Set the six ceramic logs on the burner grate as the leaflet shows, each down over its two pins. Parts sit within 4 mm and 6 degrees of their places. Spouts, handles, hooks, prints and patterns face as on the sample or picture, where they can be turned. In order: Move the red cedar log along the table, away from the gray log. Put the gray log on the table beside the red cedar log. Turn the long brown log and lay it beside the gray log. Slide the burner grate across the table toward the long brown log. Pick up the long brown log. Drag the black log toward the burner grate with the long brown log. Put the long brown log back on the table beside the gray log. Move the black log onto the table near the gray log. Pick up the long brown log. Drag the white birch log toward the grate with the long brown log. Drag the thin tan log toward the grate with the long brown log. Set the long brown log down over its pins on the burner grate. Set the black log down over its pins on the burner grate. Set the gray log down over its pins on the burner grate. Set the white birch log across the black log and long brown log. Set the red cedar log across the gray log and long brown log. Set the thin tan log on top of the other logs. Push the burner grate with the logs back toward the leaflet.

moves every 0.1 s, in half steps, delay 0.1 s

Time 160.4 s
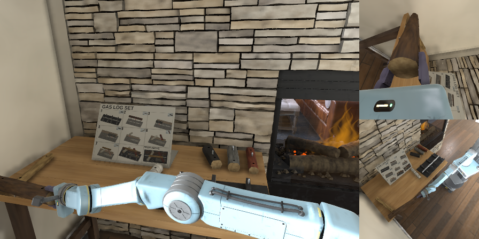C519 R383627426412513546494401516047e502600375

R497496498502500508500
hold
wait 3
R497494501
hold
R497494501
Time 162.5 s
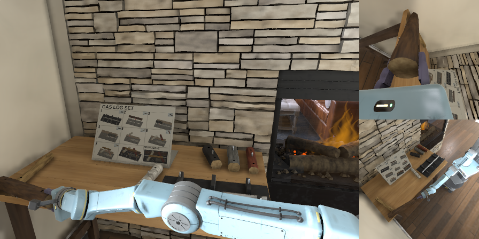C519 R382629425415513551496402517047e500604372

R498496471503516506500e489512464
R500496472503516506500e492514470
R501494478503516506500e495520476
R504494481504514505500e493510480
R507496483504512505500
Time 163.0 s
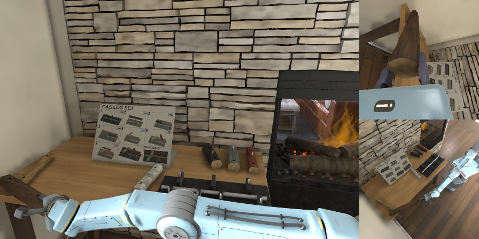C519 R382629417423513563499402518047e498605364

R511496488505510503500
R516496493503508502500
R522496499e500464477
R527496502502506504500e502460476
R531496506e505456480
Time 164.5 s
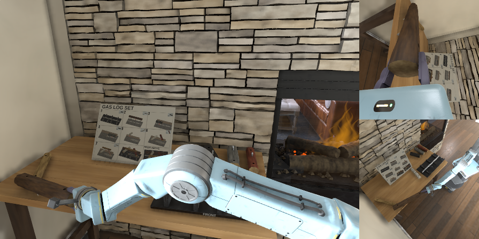C519 R404626424423516561495402520047e504572362

R538490531502496501500e524470535
R537490533500494500500e525472537
R536490534500494500500e526474536
R536492534501494503500e525480537
R535492536501494503500e526482538
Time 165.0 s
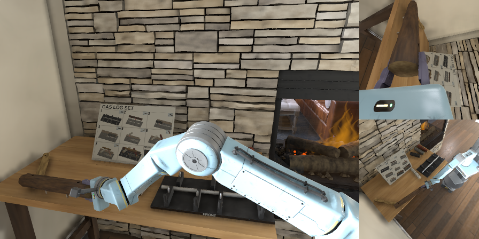C519 R414624432418518554491402520047e511564373

R534490538502494501500e530482540
R534490538502494501500e529486542
R533490539501494503500e530488540
R533492542501494503500e531492543
R532492544502494501500e531494543
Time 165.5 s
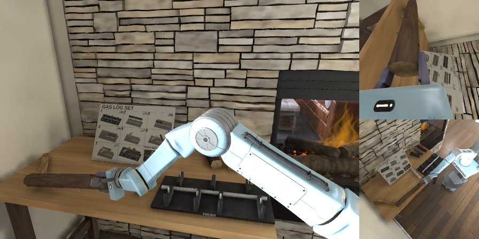C519 R423623442413520546488403520047e520559386

R531490543502494501500e530496540
R528490539501494503500e529498537
R524490535501494505500e525502533
R518490529503496506500e519504527
R515490522503496506500e515504522
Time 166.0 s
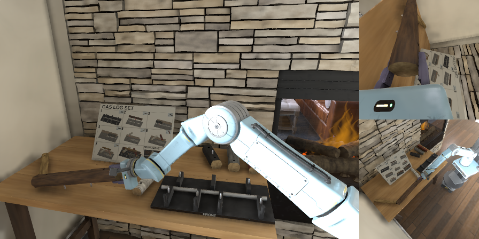C519 R432622452410524538483403520047e529558398

R510492515502498508500e510506515
R504492509501500510500e506506510
R500492500502498513500e500506504
R498494492
R494496483507500508500
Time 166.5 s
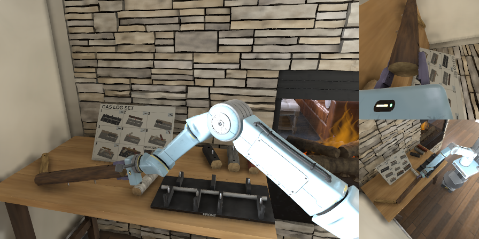C519 R434621456409522535483403519047e531558400

R491492476511502509500
R487492470513502514500
R486498471513504514500
R485498473514504512500
R485496473514504512500
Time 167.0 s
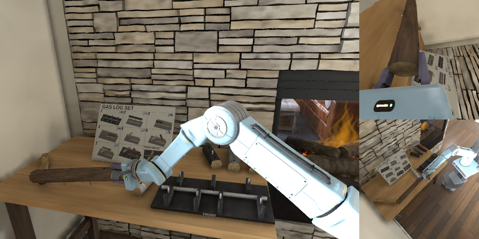C519 R431621450409515540488401511047e527558395

R488498477513504514500
R489498482510504510500e484510484
R493496489507500508500e489506487
R495494493506498510500e495504493
Re499506502
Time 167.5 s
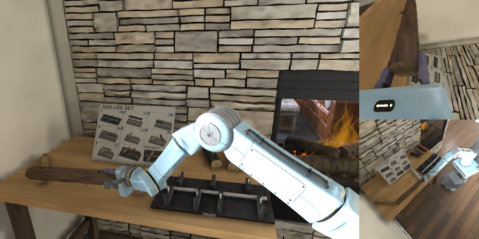C519 R428622444411509544492400503047e522560390

hold
hold
R498494499
hold
hold
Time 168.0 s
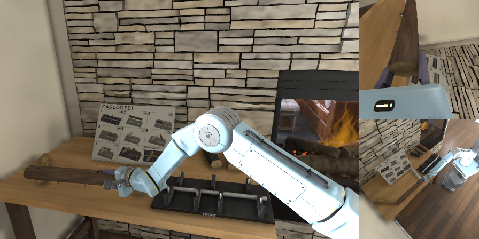C519 R428622444410507544493400502047e521560390

hold
hold
hold
R502494501
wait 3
R498496496502502508500
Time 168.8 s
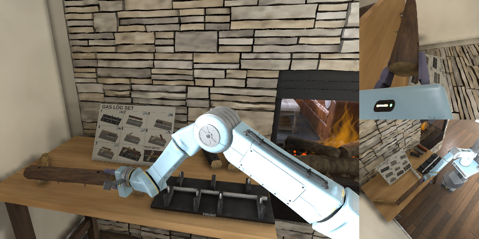C519 R428622444410507544493400502047e522560390

R494496494
R488496489501504505500
R485496487500504507500
R479496481502506508500
R472500480500508507500
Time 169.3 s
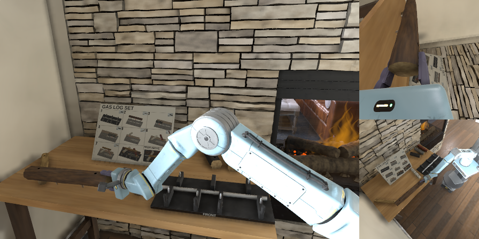C519 R425622441412508547492400503047e520560387

R467500474500510507500
R461498471500510507500
R456500468500512507500
R453500466500514507500
R453498466500514507500e467532449
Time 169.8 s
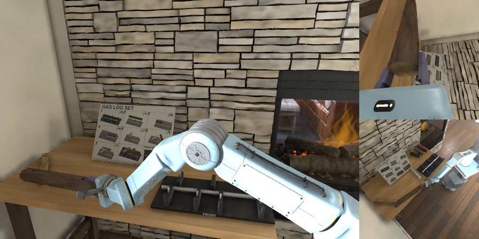C519 R415624434419511558491401506047e513565378

R459500472500512507500e470534453
R463502476500510507500
R467504481499510509500
R475506488499508509500
R481510494499506509500
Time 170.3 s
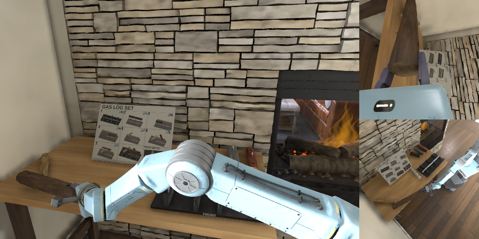C519 R404626427427514567492401512047e505573366

R488512500498504511500
R492510502498504512500
R497504505498502512500
R503500506495502513500
R507496508494502515500
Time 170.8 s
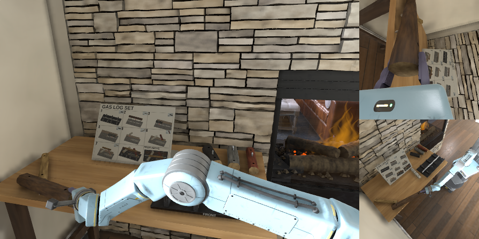C519 R402630427428516568496402519047e503579366

R507494508497502514500
R508492509498502512500
R512490511498502508500
R515488511
R516488512501502505500
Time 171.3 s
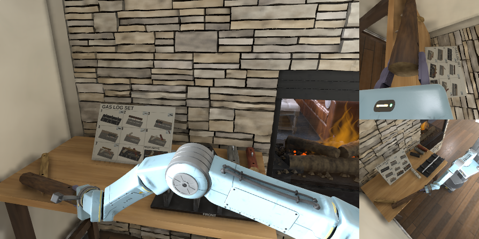C519 R405629430428517567501403526047e504576368

R518486513501502505500
R518488513502502504500
R519488515503500502500
R521488516
R522490517502500504500
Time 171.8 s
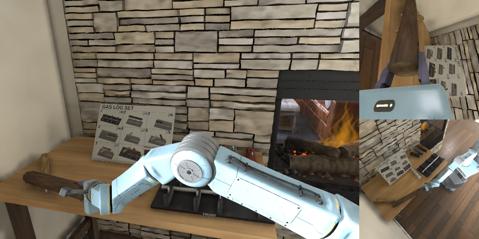C519 R410627433427519566499404527047e507571371

R520488518
R520490518502502504500
R521490519502500504500
R523490520502500504500
R523490520502500501500
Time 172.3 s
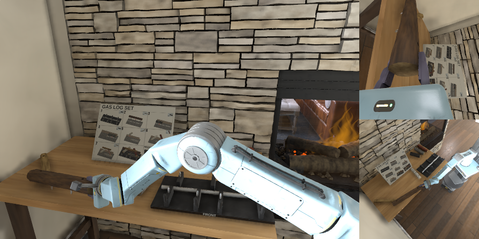C519 R415625438425520563498404528047e511566376

R520492521503500502500
R522492522502500504500
R522492522501500503500
R519492523502500501500
R521494524502500501500
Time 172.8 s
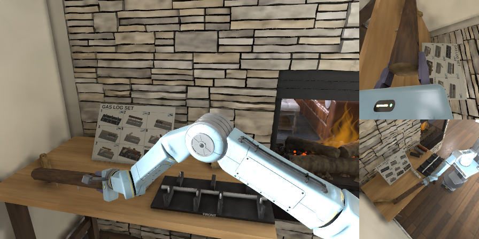C519 R421623443423521560495404528047e516562382

R523494525503500502500
R523492525502498501500
R519492523502498501500
R521494524503498502500
R521494524502498501500
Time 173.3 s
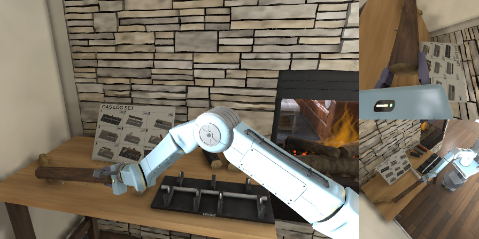C519 R426622450420522556493404528047e521560389

R520492525502500501500
R520494525502500501500
R518496522503498502500
R517496519
R511494513503502499500
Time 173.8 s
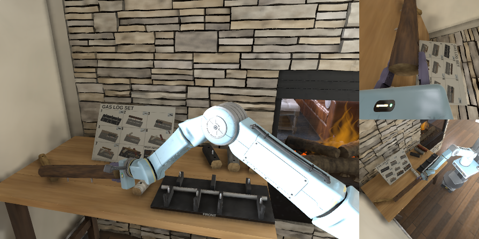C519 R431622456418522553491404527047e527559396

R507494508
R504498505502502501500
R502498501504502500500
R500496496507502500500
R498494492510502499500
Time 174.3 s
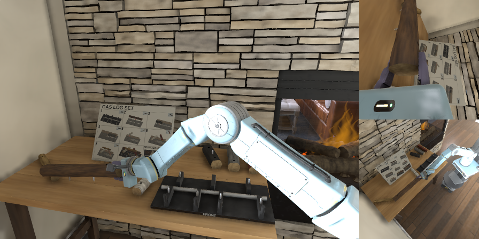C519 R432621457418522552490403524047e528558398

R497494489512500500500
R497494485514498499500
R495496481517498503500
R492498477517498507500
R491498479516498512500
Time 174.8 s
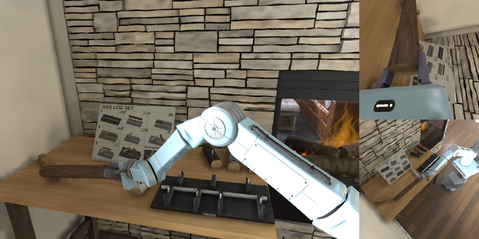C519 R431621453418518555486402513047e525558393

R493498484515498513500
R494498487514500515500
R495500488511500513500
R497498494507498511500
R499496497
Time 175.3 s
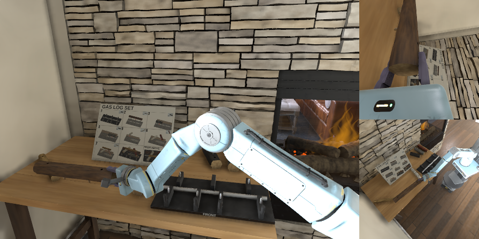C519 R430622449417508555492400502047e522561392

R498494499
hold
R500494500504500509500
hold
hold
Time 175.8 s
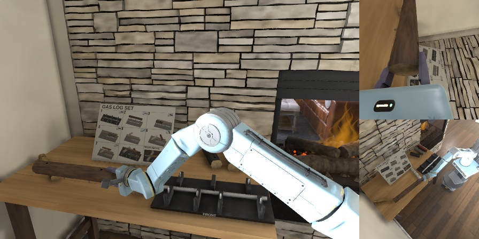C519 R430622449417506555493400501047e522561392

hold
hold
R496496502
R493496505502502508500
R487496506
R483496509504502509500
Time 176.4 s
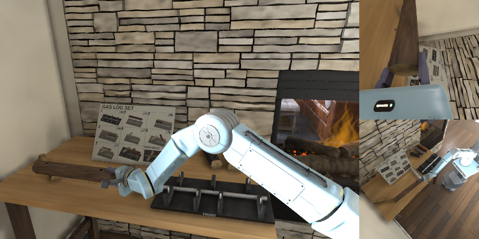C519 R429623449417507556493400502047e521562392

R478498510504504509500
R471500514504506509500
R463498516504504509500
R459500523504504509500
R454500524506506510500
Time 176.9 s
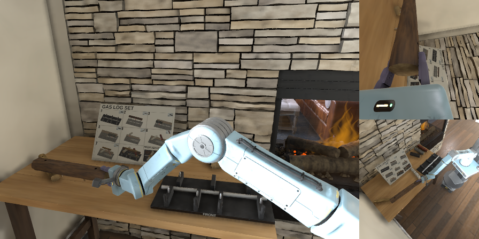C519 R422623453420506559493400502047e517569391

R451500525505508512500
R452502523503508511500
R457500524506506510500
R461498519506504510500
R468498519506504510500
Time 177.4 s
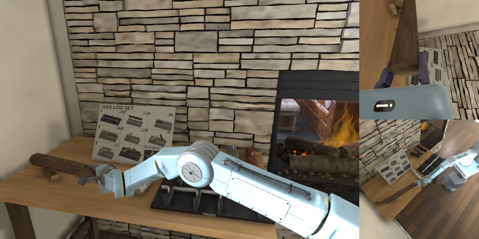C519 R409625459425504565495400501047e510586389

R476496514
R481496510505502507500
R487496506505502507500
R491494504
R492494502
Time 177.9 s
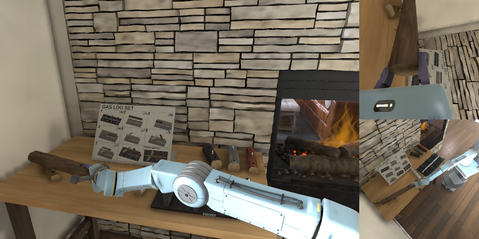C519 R403626463427504568496400501047e508600389

hold
hold
hold
hold
hold
R499500497
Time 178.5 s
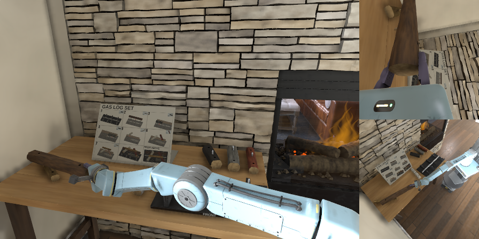C519 R402626463426503568496400501047e508602389

R498508496502502508500
R498514496
R497514498
R497512501505500507500
R499512502
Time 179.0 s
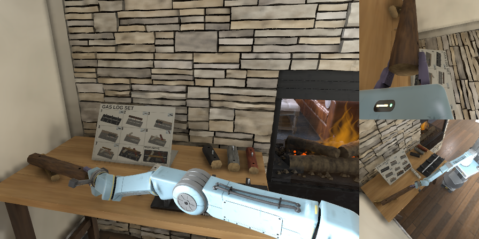C519 R402630462427504568497400502047e507605389

R500510500
R500508500505500507500
hold
hold
hold
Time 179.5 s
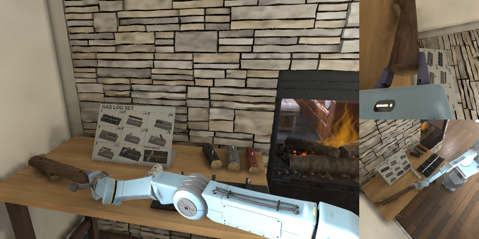C519 R402633462427503568496400501047e507609389

hold
hold
R501494498
R505494496
R510494490505502507500e493464484
R515494486
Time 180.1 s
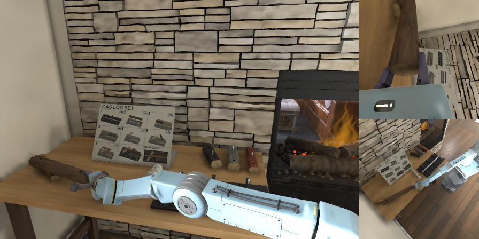C519 R402633462427503568497400501047e507607389

R519492483503504506500
R527492481503504506500
R533494471504504505500
R537494468504504505500
R539496467503504506500
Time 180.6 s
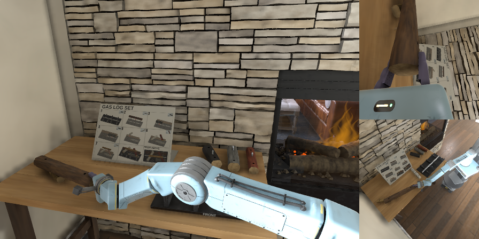C519 R409633456430503571497400500047e507592384

R539494467503504506500
R539496467
R542496467503504506500
R541496468503504506500
R540494470504504505500
